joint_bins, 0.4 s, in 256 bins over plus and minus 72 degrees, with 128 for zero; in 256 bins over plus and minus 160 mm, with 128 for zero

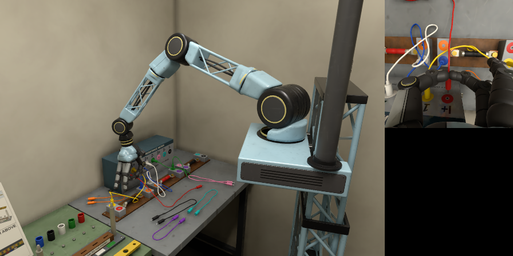R joints 29 67 20 84 -33 46 -63, 728 -197 103, -19 -1 -98, 32 94 -7, 0, tips 0 -11 159, 30 96 176, 0 9 161, -30 104 173. Torso joints 737. Base. Camera 78 1042 832, 26 -91 -32, -96 -28 1

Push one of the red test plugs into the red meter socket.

128 129 128 124 128 129 127 0 128 128 128 128 128 128 128 128 128 128 128 128 128 128 128 128
